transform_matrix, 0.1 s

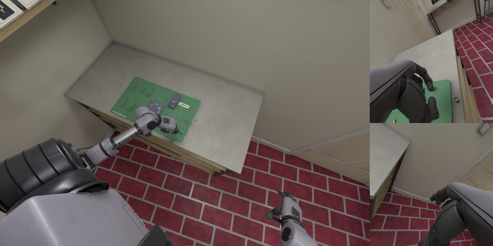R 428 -319 131, 0 0 -100, 100 0 0, 96, tips 15 -12 123, 26 105 124, 5 106 125, -16 106 122, -40 102 103. L 340 292 71, -2 -7 -100, -74 67 -3, 3, tips 16 -33 108, 22 -59 109, 5 -43 74, -11 -40 66, -27 -38 59. Base. Head 45 68. Camera 201 40 889, 27 27 -92, 70 -71 0
right matrix: 0.001 1.000 -0.002 0.428 1.000 -0.001 -0.002 -0.319 -0.002 -0.002 -1.000 0.131; gripper: 0.096; thumb: 0.015 -0.012 0.123; index: 0.026 0.105 0.124; middle: 0.005 0.106 0.125; ring: -0.016 0.106 0.122; little: -0.040 0.102 0.103
left matrix: -0.671 -0.741 -0.019 0.340 -0.739 0.670 -0.068 0.292 0.063 -0.032 -0.997 0.071; gripper: 0.003; thumb: 0.016 -0.033 0.108; index: 0.022 -0.059 0.109; middle: 0.005 -0.043 0.074; ring: -0.011 -0.040 0.066; little: -0.027 -0.038 0.059
base: 0.000 0.000 0.000
head: 0.777 1.181

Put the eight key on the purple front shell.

right matrix: 0.001 1.000 -0.003 0.428 1.000 -0.001 -0.001 -0.319 -0.001 -0.003 -1.000 0.131
left matrix: -0.425 -0.905 0.000 0.386 -0.903 0.425 -0.059 0.283 0.053 -0.025 -0.998 0.070; gripper: 0.004; thumb: 0.016 -0.033 0.109; ring: -0.011 -0.040 0.067; little: -0.027 -0.038 0.060
